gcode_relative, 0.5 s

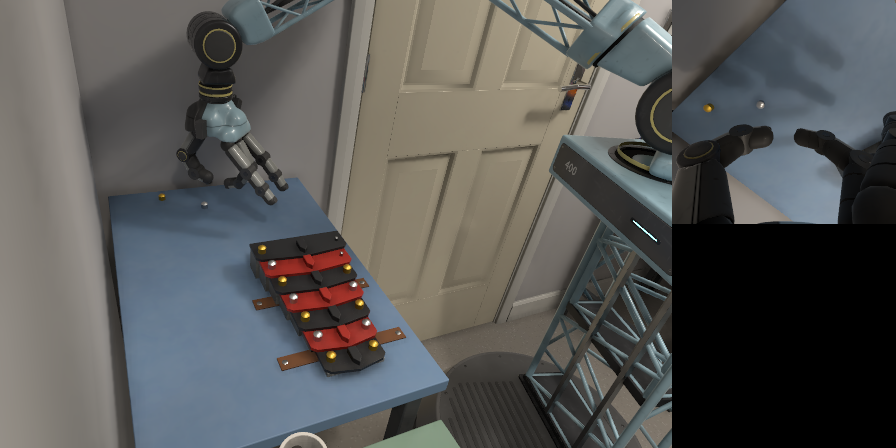R 813 -208 75, -1 1 -100, -92 40 1, 24, tips 0 -25 158, 30 124 157, 0 22 160, -30 125 157. Camera 743 665 555, -17 -83 -54, -99 13 11

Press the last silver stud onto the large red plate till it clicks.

G91 G1 X25.2 Y-24.8 Z-32.6 A-0.1 B-0.2 C-3.8 S24.3
